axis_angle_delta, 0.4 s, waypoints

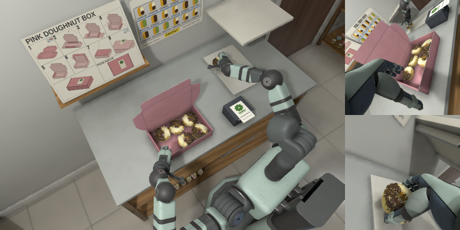R 695 -384 862, 37 -11 -92, 55 -77 32, 73, tips 11 -3 104, 17 82 106, 4 82 106, -11 80 102. L 391 256 963, 13 -13 -98, -70 69 -18, 79, tips 13 7 104, 18 -84 106, 3 -85 106, -11 -86 102. Base. Camera 57 428 1987, 42 -28 -86, -65 -76 -7

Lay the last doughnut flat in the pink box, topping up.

right position: -6.4 4.6 3.0; rotation: 0.22 0.38 0.90 4.9; gripper: 7.0; thumb: 0.0 0.1 0.0; index: 0.0 0.0 -0.1; middle: 0.0 -0.1 0.0; ring: 0.0 0.0 0.0
left position: 0.0 0.0 0.0; rotation: 0.96 -0.05 -0.28 0.2; gripper: 7.8; thumb: 0.0 0.0 0.0; index: 0.0 -0.2 0.0; middle: 0.0 0.0 0.0; ring: 0.0 0.0 0.0
base: 0.0 0.0 0.0
